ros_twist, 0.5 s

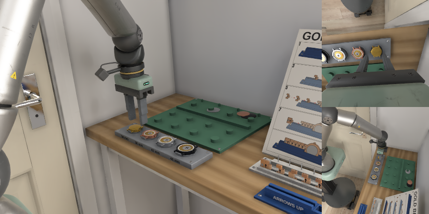R 492 171 44, 0 -1 -100, 2 100 -1, 41. Camera -36 -548 404, 61 71 -35, 73 -67 -9

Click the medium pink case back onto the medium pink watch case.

twist: {linear: {x: 0.172, y: -0.103, z: 0.032}, angular: {x: -0.09, y: -0.15, z: -0.31}}
gripper: {position: 0.041}
